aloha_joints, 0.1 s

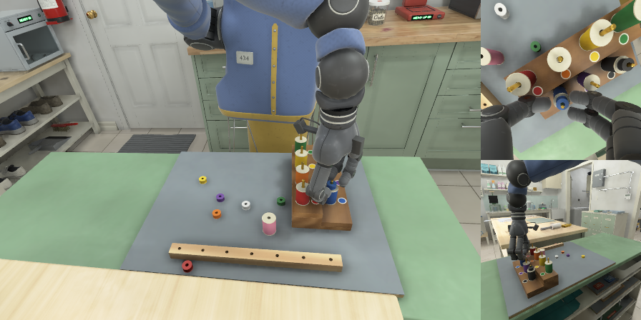R joints 124 -6 -112 96 -56 35 41, 611 285 79, -9 4 -99, -91 41 10, 27, tips 0 -27 159, 15 22 160, -15 22 160. Torso joints 482. Camera 1080 272 509, -73 -30 -61, -32 94 -9
[2.166, -0.112, -1.957, 1.676, -0.972, 0.613, 0.708, 0.18, 0.000, -0.027, 0.159, 0.015, 0.022, 0.160, -0.015, 0.022, 0.160, 0.482]

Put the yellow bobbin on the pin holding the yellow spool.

[2.181, -0.109, -1.954, 1.675, -0.972, 0.629, 0.709, 0.16, 0.000, -0.025, 0.159, 0.015, 0.023, 0.160, -0.015, 0.022, 0.160, 0.482]
